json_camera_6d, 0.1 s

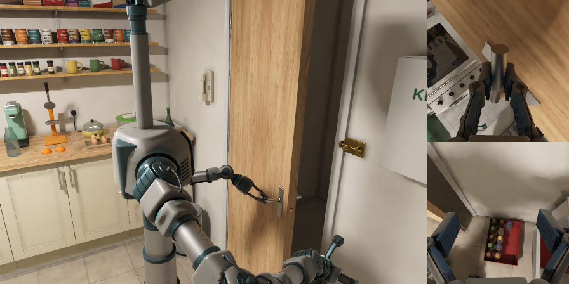R 395 414 1001, 65 39 65, 60 25 -76, 96. L 238 267 1485, 80 56 -20, 59 -78 20, 14. Base. Camera 1735, 0 -94 -33
{"right": {"position": [0.395, 0.414, 1.001], "rotation": [0.464, -0.883, 0.070, 0.598, 0.254, -0.760], "gripper": 0.096}, "left": {"position": [0.238, 0.267, 1.485], "rotation": [0.049, 0.282, 0.958, 0.592, -0.781, 0.199], "gripper": 0.014}, "base": [0.000, 0.000, 0.000]}

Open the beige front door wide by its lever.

{"right": {"position": [0.395, 0.413, 1.001], "rotation": [0.464, -0.883, 0.070, 0.597, 0.254, -0.761], "gripper": 0.096}, "left": {"position": [0.186, 0.266, 1.475], "rotation": [0.101, 0.176, 0.979, 0.640, -0.765, 0.072], "gripper": 0.000}, "base": [0.000, 0.000, 0.000]}
